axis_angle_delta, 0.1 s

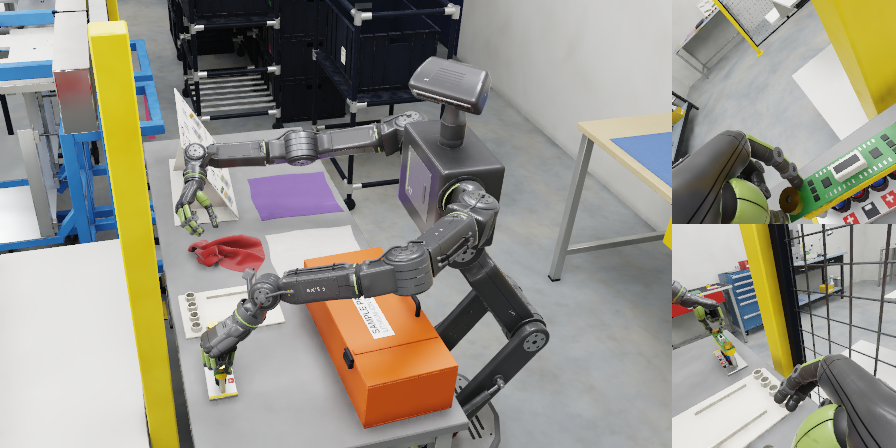R 637 -136 142, -39 64 -66, 79 60 12, 40, tips 15 19 125, 24 74 125, 7 74 125, -10 40 66, -22 39 59. L 664 339 94, 0 0 -100, -100 -4 0, 2, tips 0 -35 124, 29 -60 126, 7 -44 73, -10 -41 65, -21 -40 59. Base. Camera 758 1541 1257, -23 -80 -55, -97 25 3

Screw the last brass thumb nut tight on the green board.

right position: 0.0 0.0 0.0; gripper: 4.0; thumb: 0.0 0.0 0.0; middle: 0.0 0.0 0.0; ring: 0.0 0.0 0.0; little: 0.0 0.0 -0.1
left position: -0.1 0.0 -0.1; rotation: 0.12 0.90 -0.41 0.1; gripper: 0.8; thumb: 0.2 0.6 0.0; index: -0.2 -0.5 0.0; middle: 0.0 0.0 -0.1; little: 0.0 0.0 0.0
base: 0.0 0.0 0.0
